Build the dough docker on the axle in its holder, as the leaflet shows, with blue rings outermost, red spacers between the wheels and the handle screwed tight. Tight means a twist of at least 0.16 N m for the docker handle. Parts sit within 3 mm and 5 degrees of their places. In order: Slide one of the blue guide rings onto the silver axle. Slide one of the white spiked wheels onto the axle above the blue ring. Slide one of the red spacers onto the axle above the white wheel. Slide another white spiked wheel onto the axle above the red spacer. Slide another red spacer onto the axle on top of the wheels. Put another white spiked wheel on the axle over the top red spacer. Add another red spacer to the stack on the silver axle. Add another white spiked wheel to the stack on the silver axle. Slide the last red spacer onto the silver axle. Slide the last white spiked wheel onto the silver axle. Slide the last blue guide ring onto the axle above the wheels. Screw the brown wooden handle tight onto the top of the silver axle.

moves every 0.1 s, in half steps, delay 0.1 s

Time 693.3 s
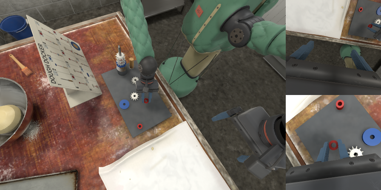C569 R518668306506587450401500489026e486567444 L569592254500600500457500590110e692555280

R458418560500486500500
R456418560500486500500
R457420562500484500500
R457422562500484500500
R457420562500486500500
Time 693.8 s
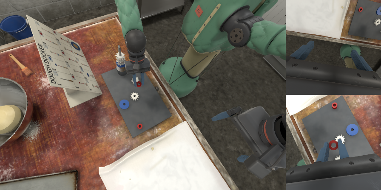C569 R506647322512586451403500475026e478565467 L569592254500600500456500590110e692556280

R457420562500486500500e482508563
R457420564500486500500e484510562
R457424564500486498500e486512560
R454428566500486498500
R454436569500488500500
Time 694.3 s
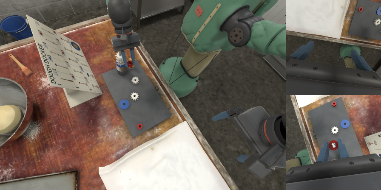C569 R494627339519586453407500463026e473566488 L569592254500600500457500590110e692556280

R453446573
R460464567500498500500
R466478560e497508542
R478490544
R487494530
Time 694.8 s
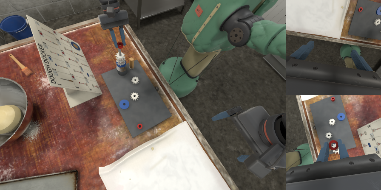C569 R483617355521586454409500459026e472567506 L569592254500600500457500590110e692556280

R494498517
hold
hold
hold
R502504502
R502512502
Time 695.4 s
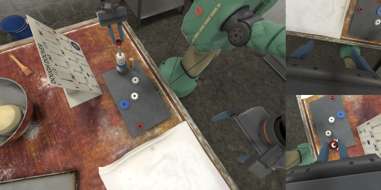C569 R482617358521586454409500459026e472568510 L569592254500600500457500590110e692556280

R502520502
R502524502
R502532502
R502542502
R502550502e491524486
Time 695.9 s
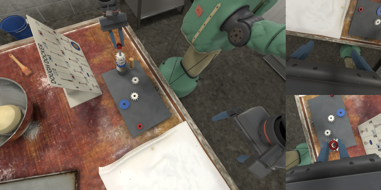C569 R482624358521586454409500459026e471570510 L569592254500600500457500590110e692556280

R501554504e491524486
R501546504
R500534502
R502520502
R502512502
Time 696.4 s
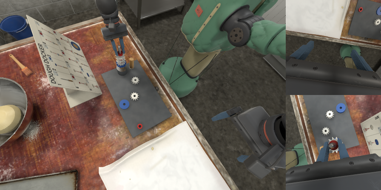C569 R482637358521586454409500459026e469575509 L569592254500600500457500590110e692556280

hold
hold
R502498502
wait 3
R502498502500500500518
hold
hold
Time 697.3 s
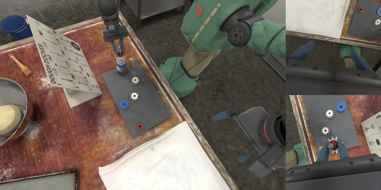C569 R482638358521586454409500459028e469576509 L569592254500600500457500590110e692556280

hold
R503492515500502500500
R506482536502506500500
R521474554505522503500
R542472559511540505500e533420528
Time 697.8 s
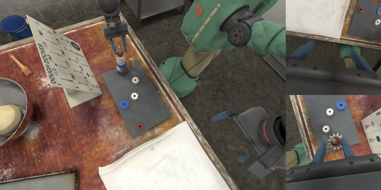C569 R483636362519587454407500463044e469575512 L569592254500600500457500590110e692556280

R562480533514552503500e542398487
R572492488516556502500
R572506446516556500524
R563516428516558500500
R550526423517558498500e552434344
